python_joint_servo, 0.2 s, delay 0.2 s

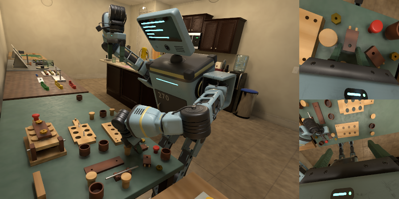R joints 146 31 -77 93 -57 115 -107, 407 -146 437, 0 0 -100, 0 -100 0, 110. L joints 107 23 -103 92 -71 85 -113, 396 82 18, -47 0 -88, -1 100 0, 43. Torso joints 435. Base. Camera 831 620 512, -64 -71 -31, -76 64 10
right.servo_j([2.556, 0.539, -1.352, 1.623, -0.996, 2.014, -1.868])
right.gripper.move(0.110)
left.servo_j([1.860, 0.398, -1.790, 1.614, -1.236, 1.484, -1.970])
left.gripper.move(0.043)
torso.move(0.435)
base.move(0.000, 0.000, 0.000)

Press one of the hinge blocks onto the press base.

left.servo_j([1.858, 0.398, -1.790, 1.614, -1.238, 1.483, -1.970])
left.gripper.move(0.000)
